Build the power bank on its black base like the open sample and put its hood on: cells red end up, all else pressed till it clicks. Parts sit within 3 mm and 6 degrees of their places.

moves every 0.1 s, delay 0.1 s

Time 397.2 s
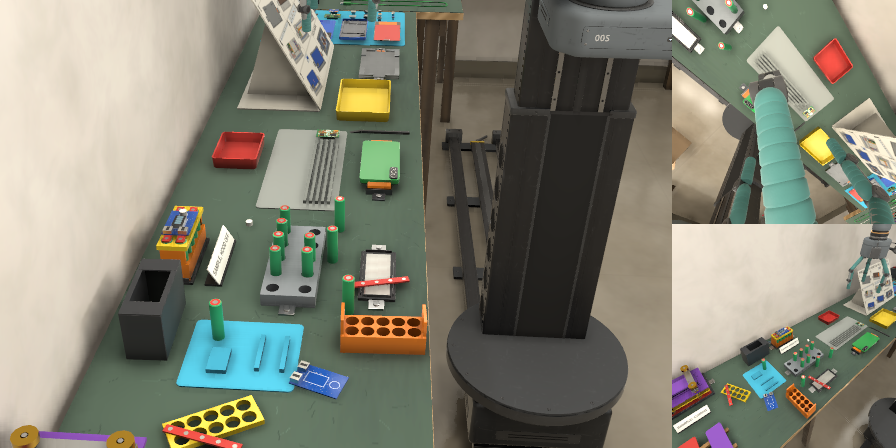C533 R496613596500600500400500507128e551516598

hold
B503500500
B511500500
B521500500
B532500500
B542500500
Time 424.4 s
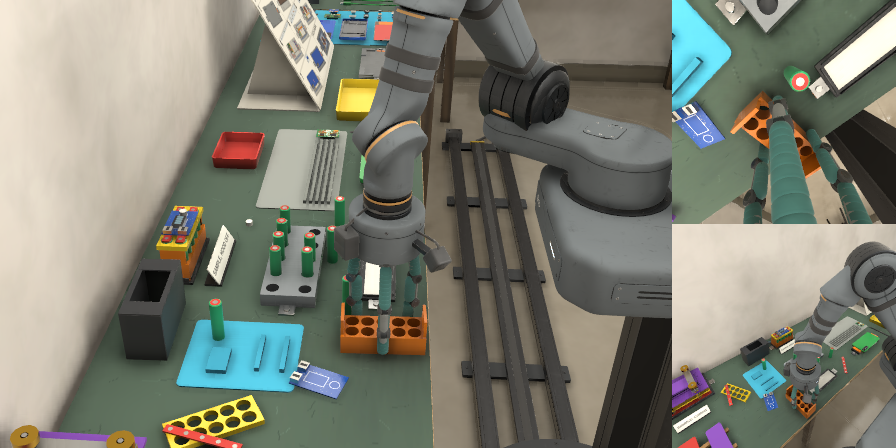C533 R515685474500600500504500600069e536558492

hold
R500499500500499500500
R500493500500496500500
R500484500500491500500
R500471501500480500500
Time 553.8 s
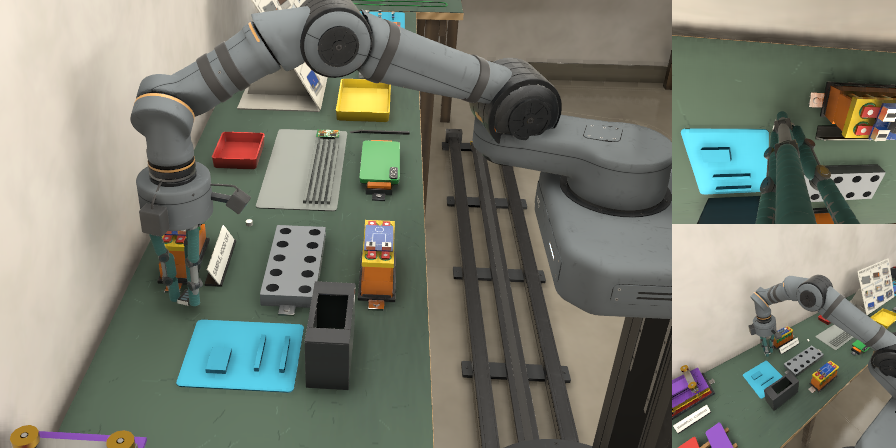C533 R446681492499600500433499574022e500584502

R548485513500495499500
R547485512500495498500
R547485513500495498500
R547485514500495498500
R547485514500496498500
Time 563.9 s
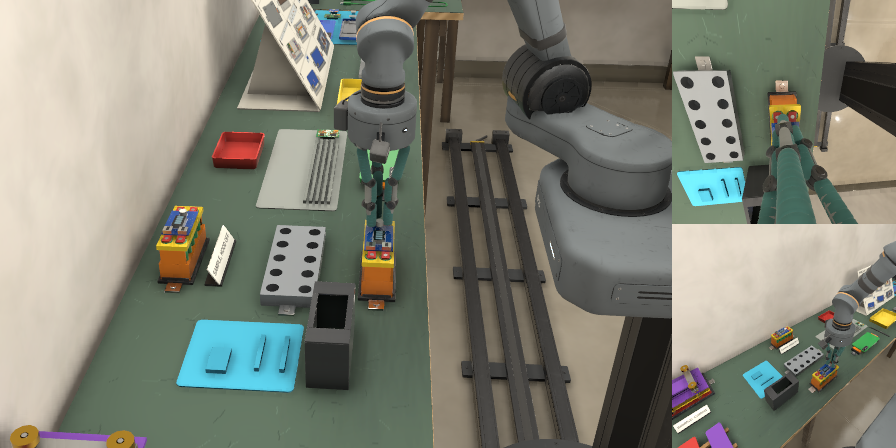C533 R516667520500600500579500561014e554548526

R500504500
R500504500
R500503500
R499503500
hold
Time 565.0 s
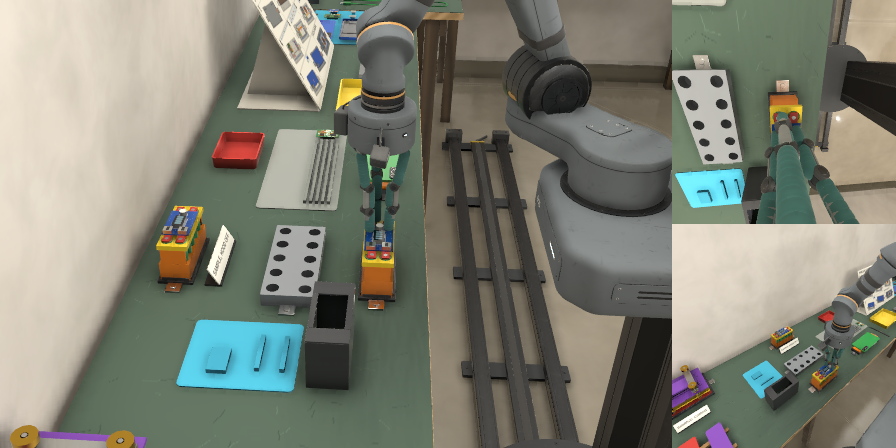C533 R516669519500600500579500561023e552548526

R500498500
R500493500
R499487498500499500540
R495486485500496500540
R488488470500494500540
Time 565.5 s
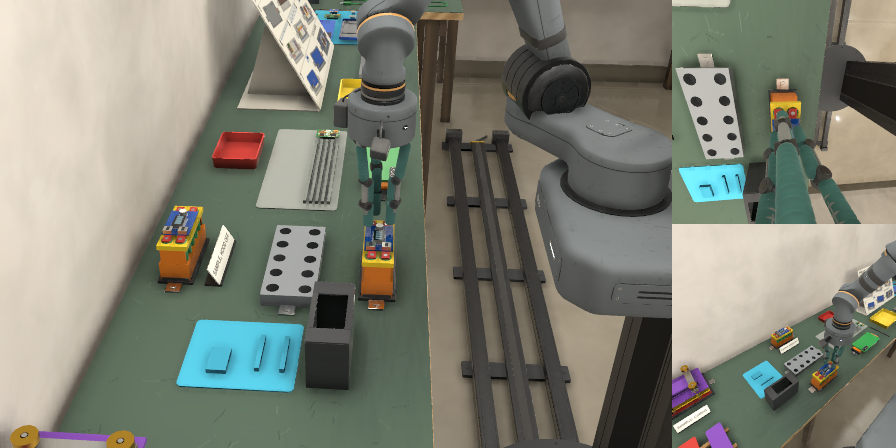C533 R515665518499600500578501562027e555547526

R484492460500493500540
R482496456500493500540
R482497455500493500540
R482497456500493500540e482508477
R482498455500493500536
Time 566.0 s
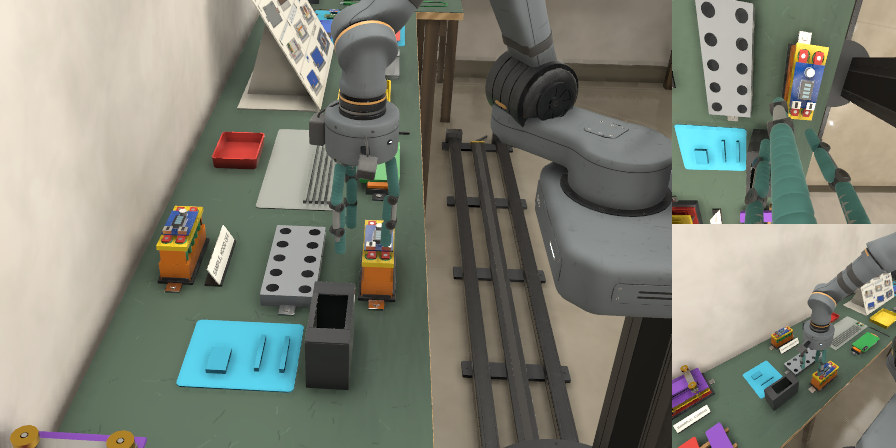C533 R506661495499600500569500572069e548548516

R483498455499493500500
R482497455499493500500
R482498456499493500500
R485500463500495501500
R489503471500496501500
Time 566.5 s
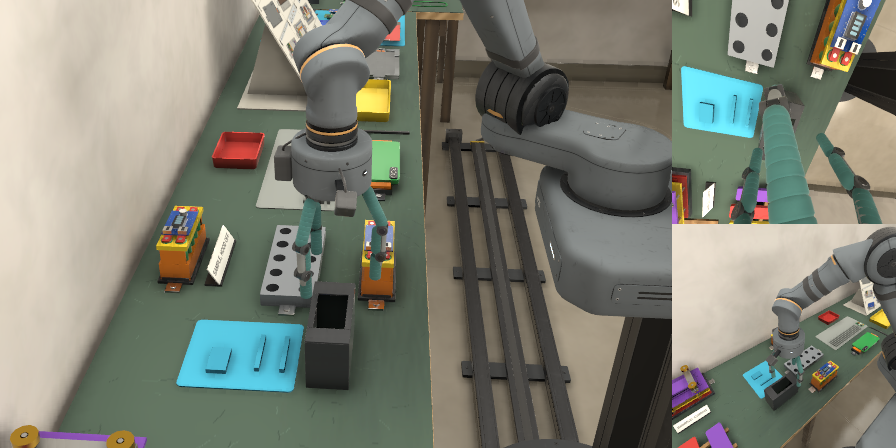C533 R497660471500600500559500581100e538553500

R493507483499497501500
R497509493
hold
R500501501
hold
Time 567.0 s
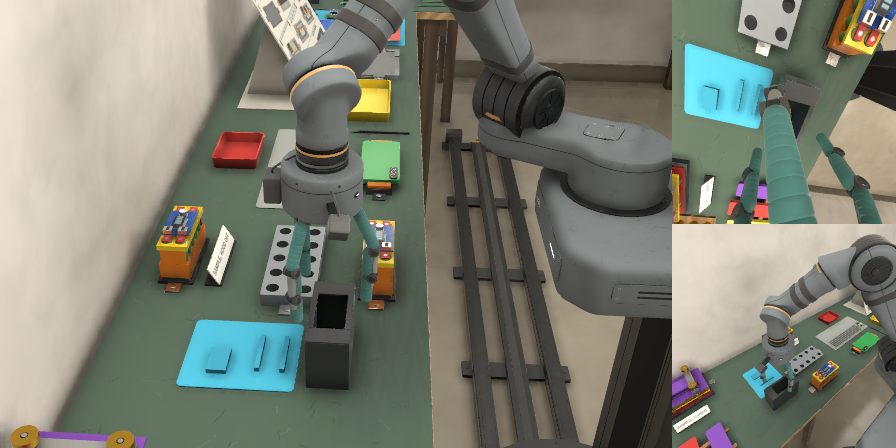C533 R494663465499600500557501582100e534556494

hold
R500509500
R499518500500500499500
R499522500
R499521500
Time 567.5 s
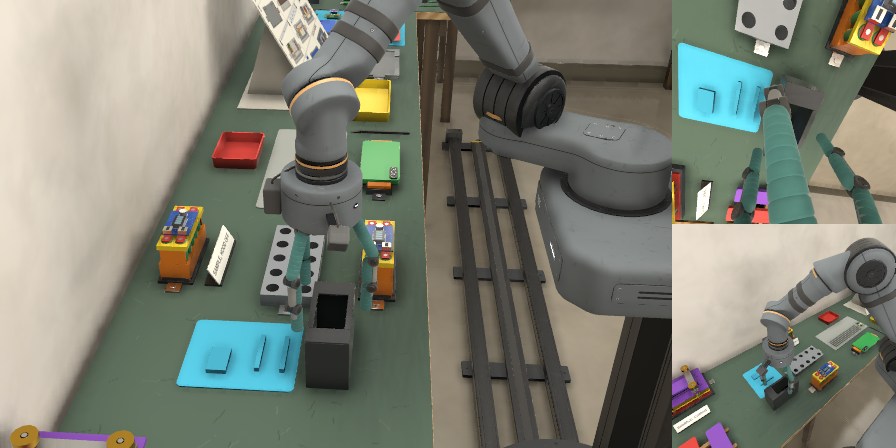C533 R494668465500600500557500582100e532557493

R500516500
R500510500500500501468
R500505500
R500502500
hold
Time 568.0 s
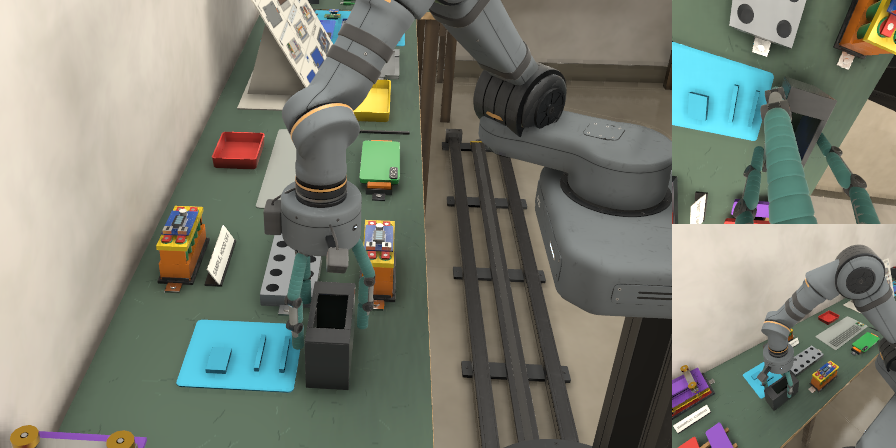C533 R494674465500600500556500583091e529560491

hold
hold
hold
hold
R500499500
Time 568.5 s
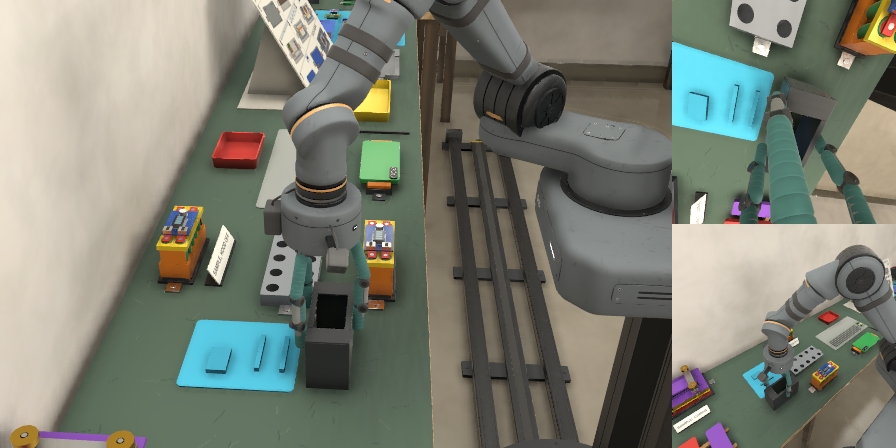C533 R494674465500600500557500583081e529560491

R500493500
R500483500
R501468500
R502457503
R506457515
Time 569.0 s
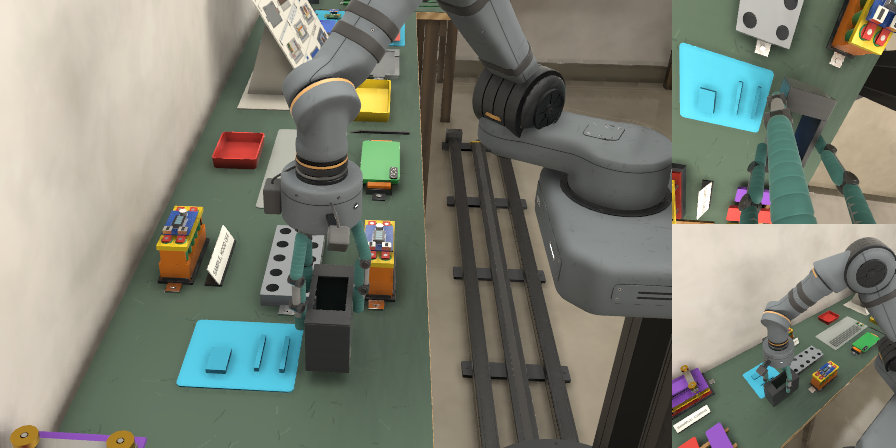C533 R494664465499600500556501583081e532557493

R511464528500500499500
R515478540
R518489546
R519495548
R520496548
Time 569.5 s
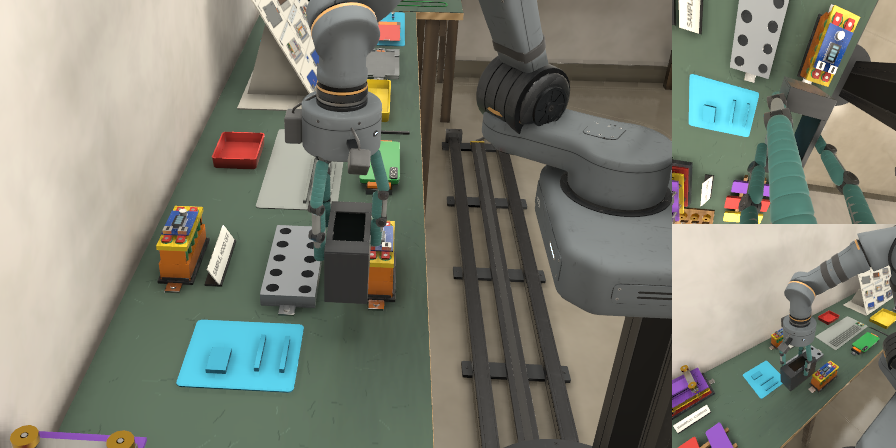C533 R501650484499600499556501583081e545548508

R520496548
R518496547
R516498541
R513502533
R508506520
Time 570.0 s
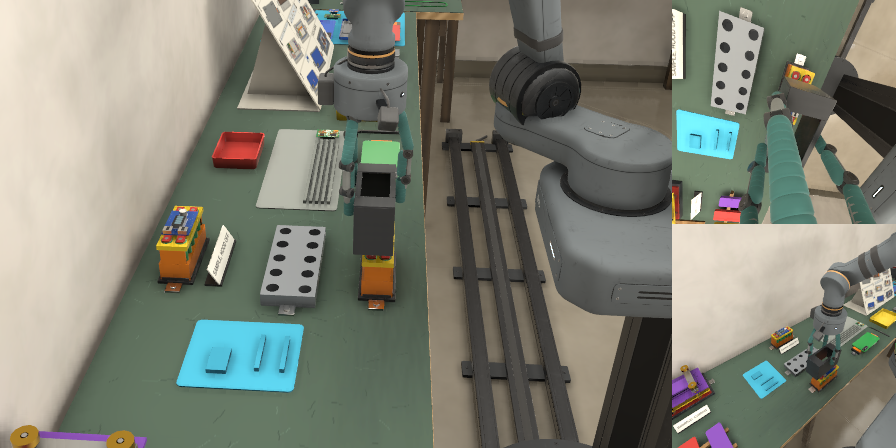C533 R511649508499600499556501583081e559545523

R503509508
R500507502
hold
hold
hold
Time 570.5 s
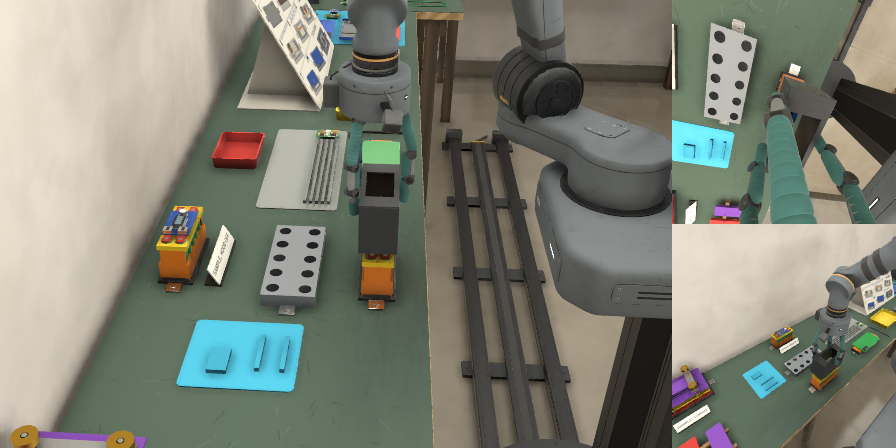C533 R512652512500600500556500583081e560545525

R500503499
R501508500
R501511500
R501513500
R500516500
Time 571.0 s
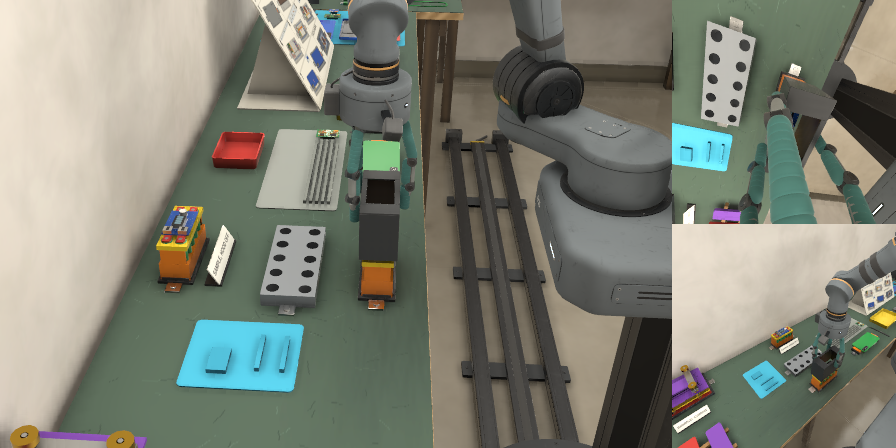C533 R512656512500600500557500583081e558546524

R500520500500500501500
R500523499
R501525499500499501500e486508498
R502520498501500502500
R503514498501500502500
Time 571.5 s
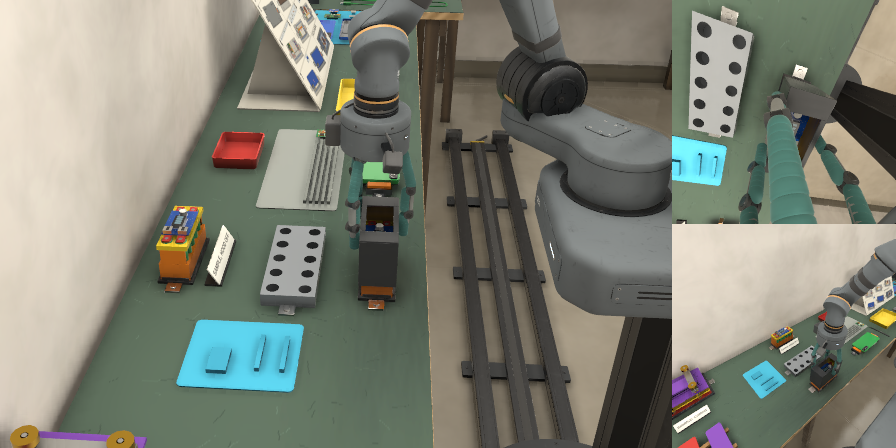C533 R513668511499600501556500583081e551548522

R501508498
R500505499
R500503499
R500502499
R499501500
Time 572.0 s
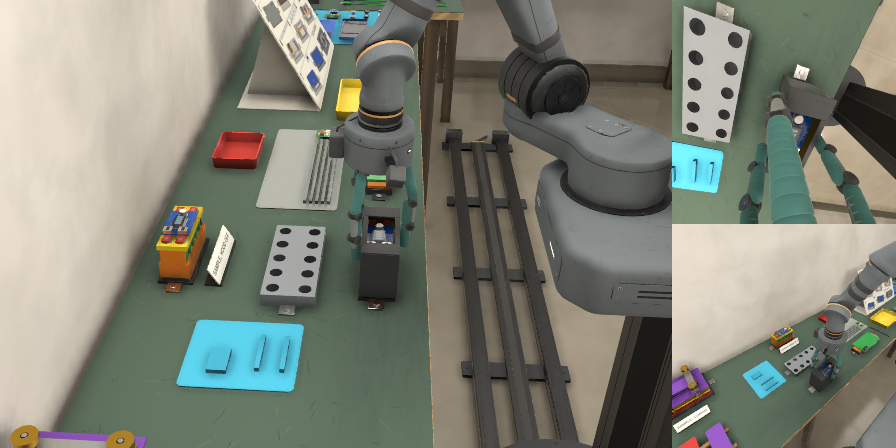C533 R513672511497600501556500583081e548550521

R498501502
R497501503
R497501504
R497501502
R497500502499500500500
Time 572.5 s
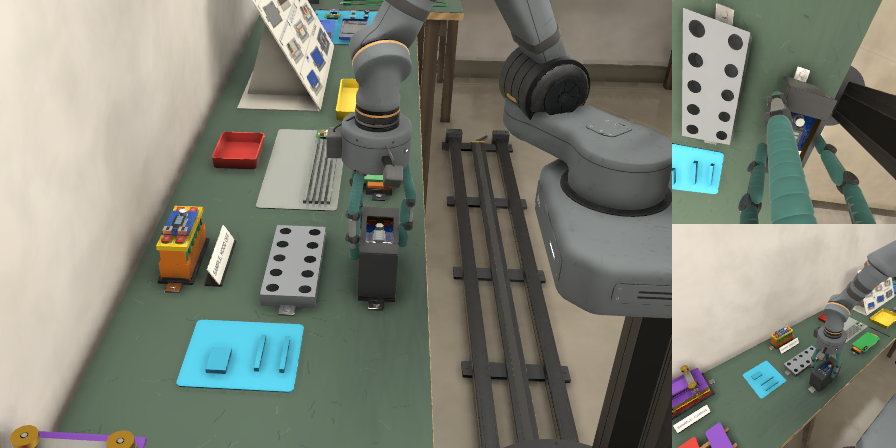C533 R513672512498600501556500583081e547550521

R497500501
R498500501500500500500
R499500499
R500501499
R500502499
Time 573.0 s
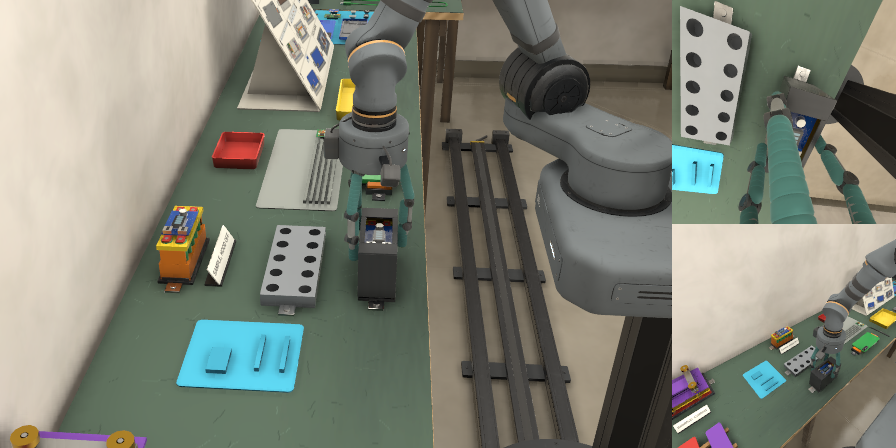C533 R512672512500600500556500583081e546551522

R500503499
R500505499
R500507500
R500509500
R500510500
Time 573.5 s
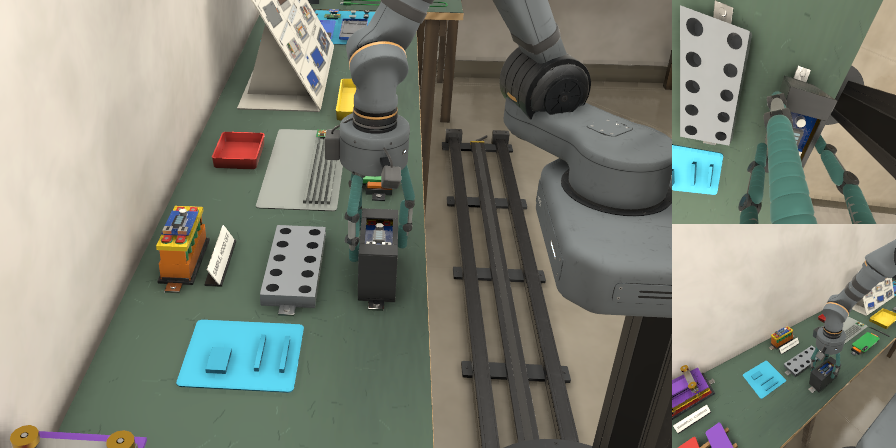C533 R513673512500600500556500583081e546551521

R499510499
hold
hold
R499507499
R500504499
R500501499
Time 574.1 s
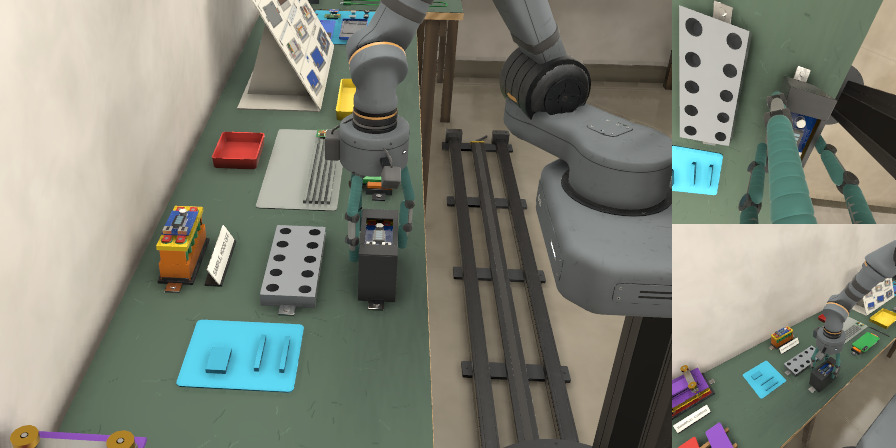C533 R513673512500600500556500583081e546551521

R500499499500500500518
hold
R500499499
hold
hold
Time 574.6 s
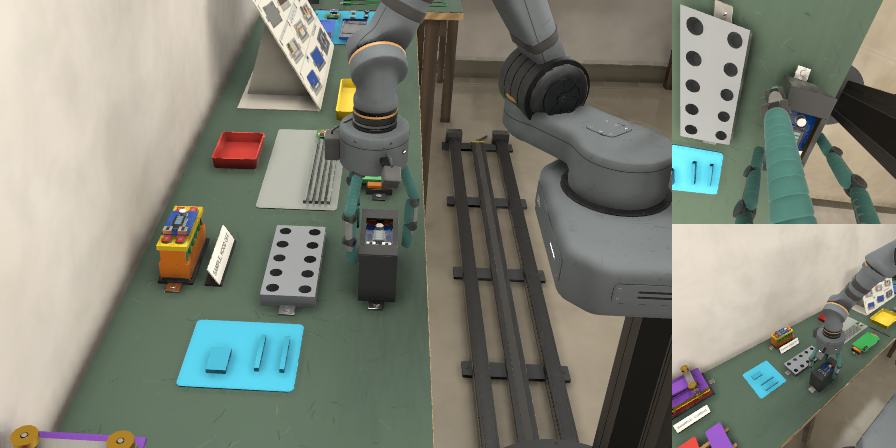C533 R512673512500600500556500583099e546551521

R500500500
R500499500
R500493500
R500485500
R499477500
R498470500500500500510
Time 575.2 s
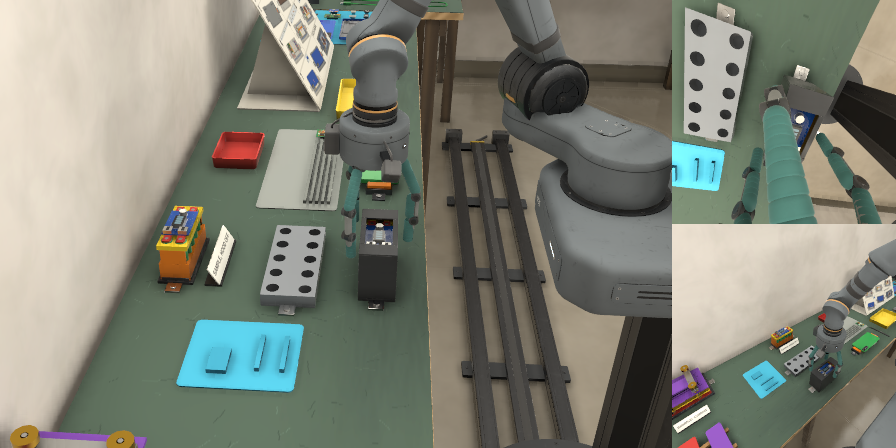C533 R512669512500600500556500583099e549549522

R495463501
R492460501
R491463501
R492469501
R494478501
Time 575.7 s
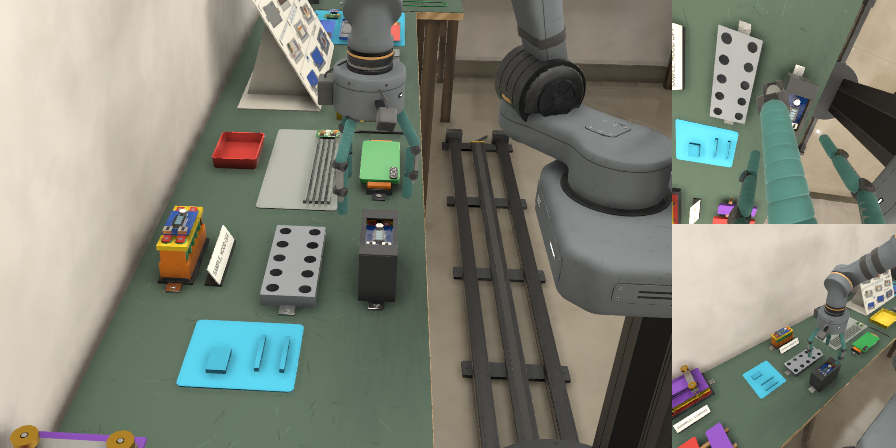C533 R509649512499600500556501583109e559545525

R496486500500500500500
R498494500
hold
hold
hold
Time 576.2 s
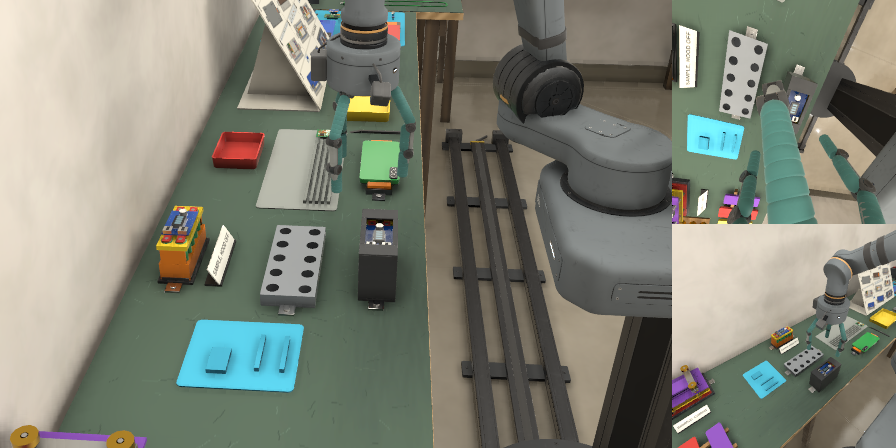C533 R508642512499600500556501583109e561545525

hold
hold
hold
hold
hold
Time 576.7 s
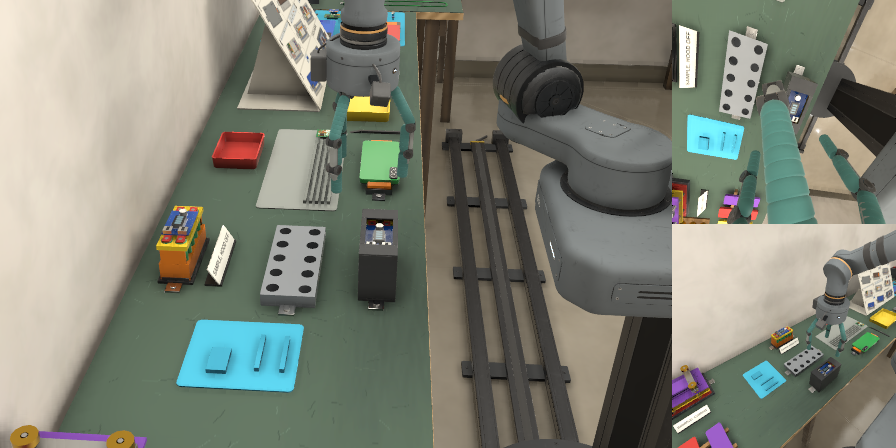C533 R508642512499600500556501583109e561545525

hold
hold
hold
hold
hold
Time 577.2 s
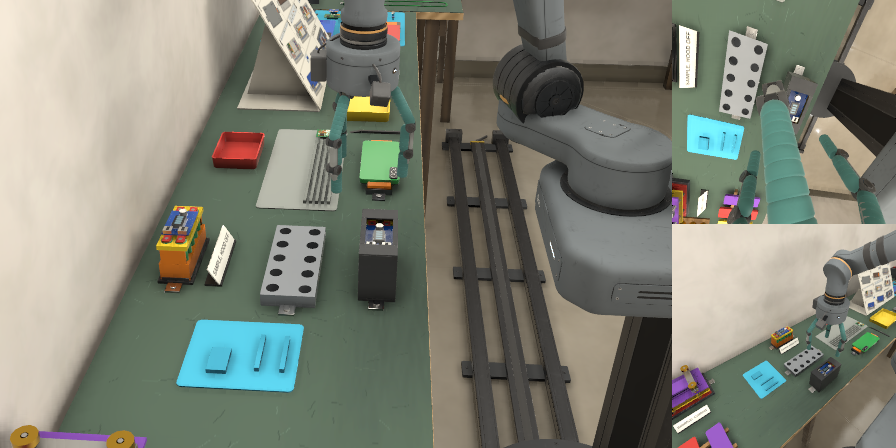C533 R508642512499600500556501583109e561545525

done
